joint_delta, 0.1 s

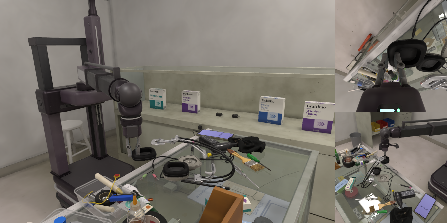R joints 24 249 228 0 -90 16, 920 -395 77, -1 0 -100, 64 76 -1, 12. Torso joints 522. Camera 1438 -846 396, -61 75 -26, 78 63 -3

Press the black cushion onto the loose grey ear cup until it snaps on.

R485489489502499730488
